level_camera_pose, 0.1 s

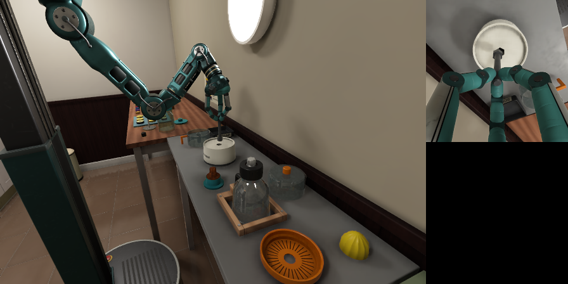R 11 224 786, 1 100 0, -74 1 67, 5, tips 0 -11 151, 9 5 150, -10 6 150. Base. Camera 413, -2 38 92, 100 6 0
R503556446501600500426501567005t500500500i500500500m500500500 B500500500

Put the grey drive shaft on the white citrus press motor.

R502559447500600500425500566013t500521487i476486482m526485479
